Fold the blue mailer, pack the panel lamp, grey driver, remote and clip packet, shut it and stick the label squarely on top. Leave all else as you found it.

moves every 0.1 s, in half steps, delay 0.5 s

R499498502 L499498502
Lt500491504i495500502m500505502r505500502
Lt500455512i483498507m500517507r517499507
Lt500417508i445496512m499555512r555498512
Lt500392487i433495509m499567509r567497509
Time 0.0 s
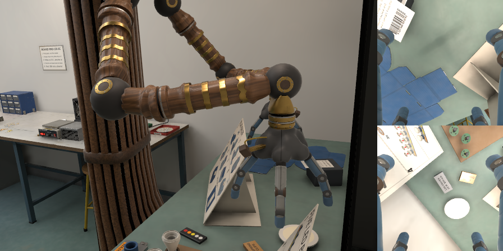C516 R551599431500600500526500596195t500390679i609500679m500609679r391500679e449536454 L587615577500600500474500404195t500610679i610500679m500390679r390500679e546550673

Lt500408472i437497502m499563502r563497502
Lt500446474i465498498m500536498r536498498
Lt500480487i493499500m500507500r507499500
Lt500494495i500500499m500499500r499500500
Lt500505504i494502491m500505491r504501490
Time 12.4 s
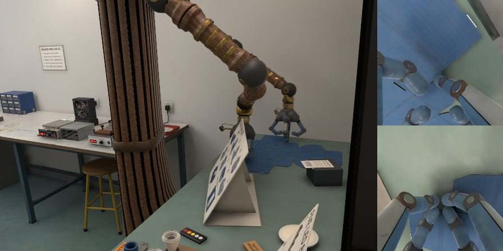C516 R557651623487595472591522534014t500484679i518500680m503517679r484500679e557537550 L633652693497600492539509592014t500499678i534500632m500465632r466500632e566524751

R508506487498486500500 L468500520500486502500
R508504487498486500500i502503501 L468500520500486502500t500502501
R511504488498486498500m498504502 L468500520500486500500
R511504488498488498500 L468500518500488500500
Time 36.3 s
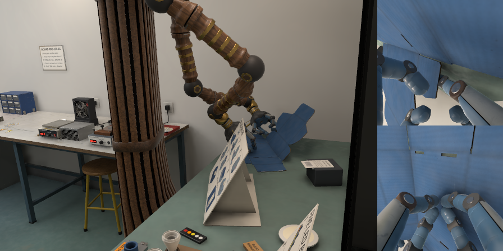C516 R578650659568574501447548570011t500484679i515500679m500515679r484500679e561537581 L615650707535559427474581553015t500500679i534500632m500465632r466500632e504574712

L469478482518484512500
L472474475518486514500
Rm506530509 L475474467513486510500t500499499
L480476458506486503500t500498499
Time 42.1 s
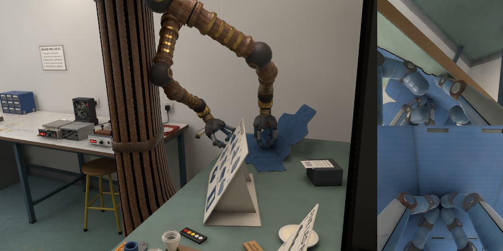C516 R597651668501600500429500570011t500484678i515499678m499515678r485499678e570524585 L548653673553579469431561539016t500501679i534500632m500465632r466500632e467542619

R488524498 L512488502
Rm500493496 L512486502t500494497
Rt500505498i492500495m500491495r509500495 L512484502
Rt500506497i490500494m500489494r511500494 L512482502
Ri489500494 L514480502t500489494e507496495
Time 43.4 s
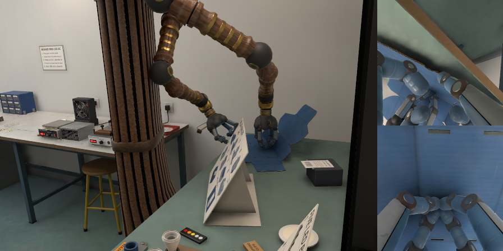C516 R598652667501600500429501571003t500488675i510499675m500510675r490499676e570524585 L551645674552580469431560539021t500506682i534500632m500465632r466500632e468540617

L464528505495512491500t500510506e497524525
L476538503493512493500t500510506e496530533
Rr509501495 L488540502495510495500e497530535
L494524503497506496500
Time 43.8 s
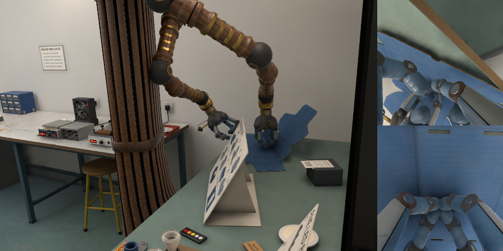C516 R598652667501600500429501571002t500488675i510500675m500510675r490499675e570524585 L552642673553578467434563541006t500491673i534500632m500465632r466500632e467540617

Ri492500495
Rm500492495
hold
hold
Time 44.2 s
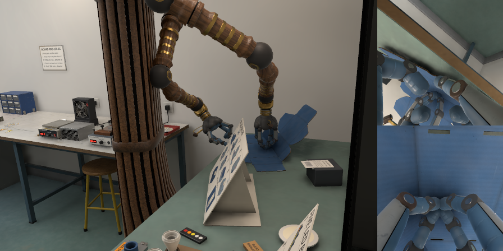C516 R598652667501600500429501571002t500488675i510500675m500510675r490499675e570524585 L546649674554573458442569544014t500499678i534500632m500465632r466500632e466545623

L500500500
Rm500491495 L498502500
Ri491500495
hold
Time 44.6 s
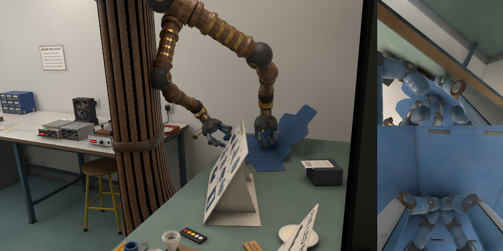C516 R598652667501600500429501571002t500488675i510500675m500511675r490499675e570524585 L545651674555572457443569545015t500500678i534500632m500465632r466500632e465547625

hold
L507506505500502500500
L513510508
L519508508500502500500
L523500503500502500500
L516488502500502500500e508504501
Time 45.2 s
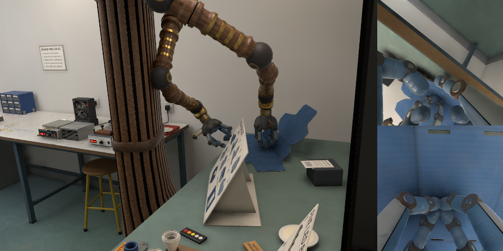C516 R598652667501600500429501571003t500488675i510500675m500511675r490499675e570524585 L545651674555572457443569545015t500500678i534500632m500465632r466500632e465547625

L510478499e505496493
L510472499e503494492
L514470500500500500500t500499500e501494492
L522466499505500505500e503490490
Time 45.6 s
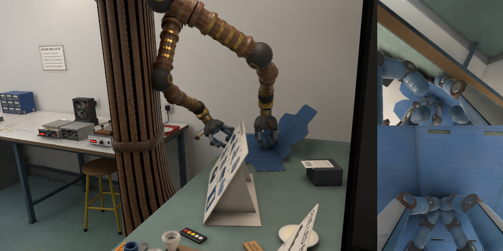C516 R598652667501600500429501571003t500488675i510500675m500511675r490499675e570524585 L548653675554572456444569545015t500500678i534500632m500465632r466500632e466549628

L528462498507500509500e506488485
R488520500499502508500 L536464499509500509500t500497499e510492487
R492518499500502516500 L542468498507500507500t500496498e513498492
R494518499500502518500 L546474498t500497498e516504500
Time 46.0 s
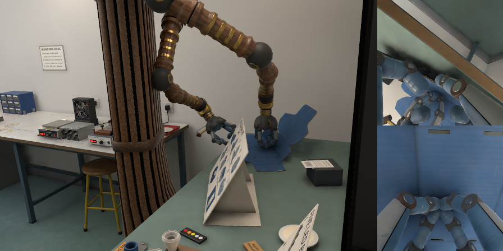C516 R598652667501600500429501571003t500488675i510500675m500511675r490499675e570524585 L551648675553572456444569546016t500502679i534500632m500465632r466500632e467549627

R496518499500502518500 L546478500t500495497e519508506
R498516498500500518500i491500495 L546486500500500500500t500497498e519512508
R498516500500500518500 L548492500e522514511
R500516500500502518500i492500495m500491495 L550498499e522516513
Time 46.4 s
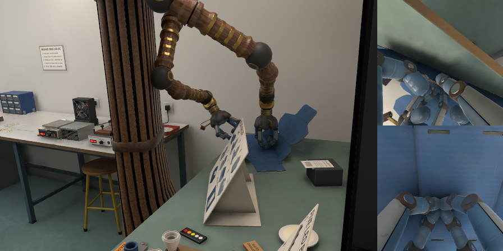C516 R598652667498600500430499571003t500489675i510500676m500511676r490500675e570525586 L557641675548578460440563550018t500503681i534500632m500465632r466500632e467547624

R500516500500502516500t500503499r508499496 L550502499e522516515
R498514500501500510500 L546508500e522516517
L542512500e520516515
L526508501
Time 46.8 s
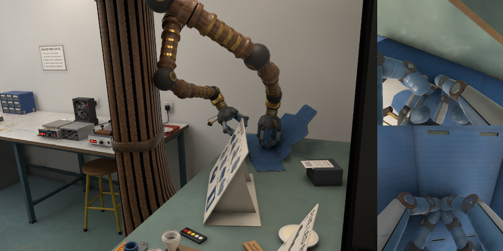C516 R599652667485599500431490572002t500490675i510501676m500512676r490501675e569526589 L566637674547579461439561550015t500500679i534500632m500465632r466500632e471548625

Ri492499496
Rt500502500m500491495r507499496 L500500500
hold
Rt500501500i493499496 L497500504
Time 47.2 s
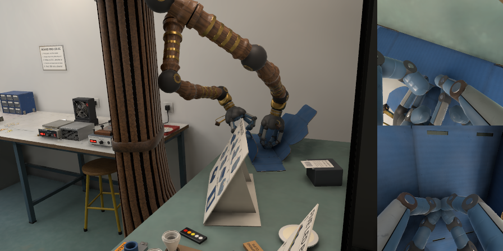C516 R600652667476597501433483573002t500490674i511501676m500512676r490501675e567527595 L577638674547579460439561550015t500500679i534500632m500465632r466500632e476551629

Rm500492496r506498497 L481496523
Ri494499496 L463494543
Rt500500501i494499497m500493497r505498498 L457496558t500502501e500512516
L460502564e507516523
Ri494499497 L469506569t500502501e510522533
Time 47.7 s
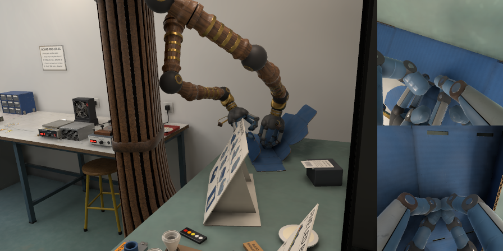C516 R600652667476597501433483573002t500491675i511501676m500512676r490502675e567527594 L579639674547579461439562550014t500499678i534500632m500465632r466500632e477553630

L475510568t500501501e511528539
Rt500499501i496499498m499494497r503498499 L482514563e512528541
Rt500498501m499495497 L489516556500502500500e512526543
Ri497499499r502498500 L497516553500504500500e512526547
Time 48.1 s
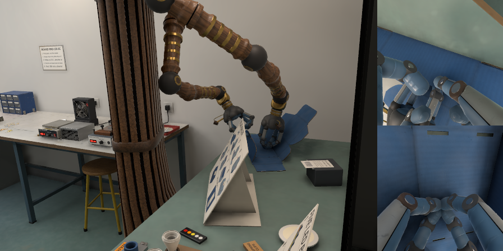C516 R600652667476597501433483573002t500491674i511501676m501513677r490502675e567527594 L573638682547579461439562550013t500498678i534500632m500465632r466500632e476554632

Rt500498502m499496498 L502514546500510500500e513530553
Rt500499501i496499498m499494497r503499499 L518504530500520502500
Rt500500501i495499497r504499498 L536496513500530502500
Rt500499501r503499498 L540490499500534500500
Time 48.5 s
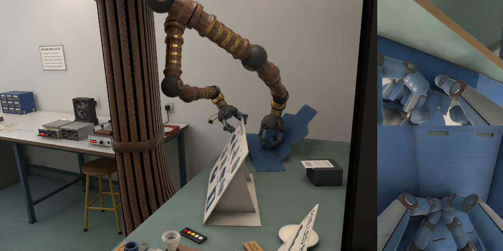C516 R600652667476597501433483573003t500491675i511501676m501513677r490502675e567527594 L567640696548579460439562550015t500500679i534500632m500465632r466500632e478559639

Ri496499498r503498499 L533488490500536498500
L523488489500536498500t500500499
Ri495498498 L515490492498534498500t500499499
Rt500499501m500493496r504498498 L511492492496534499500t500497498
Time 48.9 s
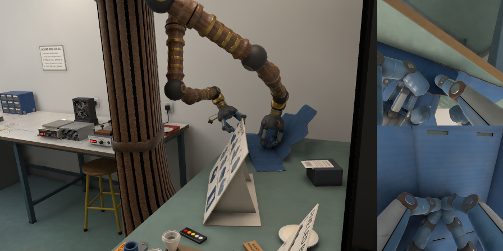C516 R600652667476597501433483573003t500490675i511501677m501513677r490501676e567527594 L568642705544579457444562555015t500500679i534500632m500465632r466500632e481566651

L509492495494534499500e524512557
L509492495494534499500t500495498
Ri495499497 L509494491494534497500t500495498
L513492480492530497500t500496498
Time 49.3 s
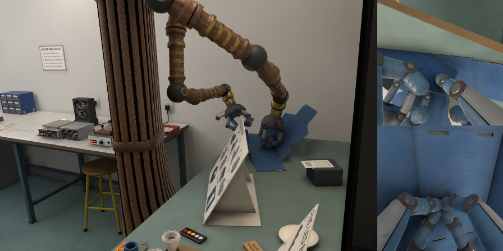C516 R600652667476597501433483573003t500491674i511501676m500513677r490502675e567527594 L575640704531579447461562568018t500503680i534500632m500465632r466500632e483571666

Rt500500501i494499497 L514492470492526499500
Rm499492496r505498498 L509494458492516499500
L504498451494506499500t500498498
L491498449498502498500
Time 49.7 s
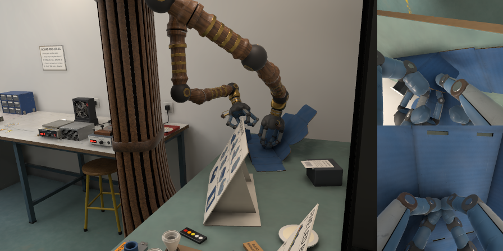C516 R600652667476597501433483573003t500490674i511501677m501513677r490502675e567527594 L577639702516577438480564574017t500502680i534500632m500465632r466500632e487574678

L483500460
Rt500499501i495499497m500493496r504498498 L493498495t500499499
Rm500494497r503498499 L508498533t500498499
Ri496499498 L503500554
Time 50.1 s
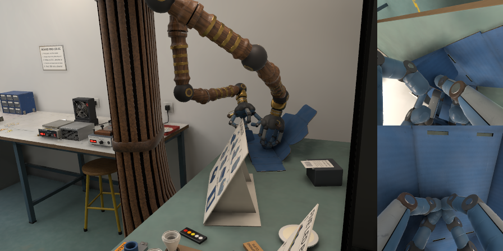C516 R600652667476597500433483573003t500491674i511501677m501513677r490502675e567527594 L579637696504573432495569573014t500499679i534500632m500465632r466500632e490575686

L491504556
L486504558500498500500t500503502
L484504561502494498500t500504503
L491504566503486496500
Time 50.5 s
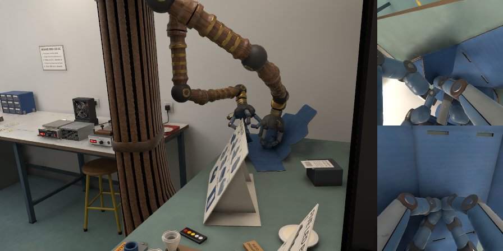C516 R600652667476597501433483573003t500491674i511501677m501513677r490502675e567527595 L578637689504572431496569572012t500498677i534500632m500465632r466500632e488574682

L499502565505480493500
L499500540505484495500
hold
L500500498
